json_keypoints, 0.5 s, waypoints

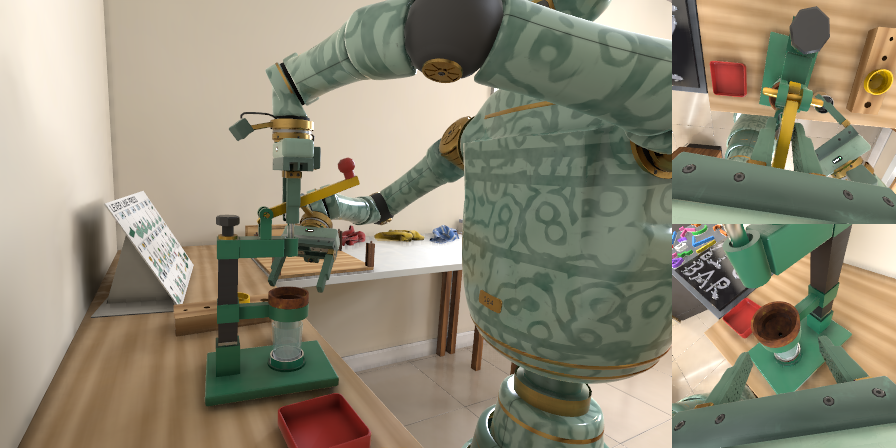R 471 -131 930, 37 69 -63, 89 -46 1, 84. L 490 -79 1061, 0 1 -100, 7 -100 -1, 21. Base. Camera 561 528 1141, -23 -96 -15, -97 23 3
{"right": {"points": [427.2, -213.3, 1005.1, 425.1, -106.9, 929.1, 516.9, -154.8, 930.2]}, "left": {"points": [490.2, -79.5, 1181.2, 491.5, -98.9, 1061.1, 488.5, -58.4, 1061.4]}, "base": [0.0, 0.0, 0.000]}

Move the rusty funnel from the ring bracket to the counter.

{"right": {"points": [449.4, -160.1, 1004.5, 447.2, -53.7, 928.7, 538.9, -101.9, 929.1]}, "left": {"points": [489.0, -78.3, 1182.8, 490.4, -88.1, 1062.8, 488.7, -68.2, 1062.8]}, "base": [0.3, 0.1, -0.001]}
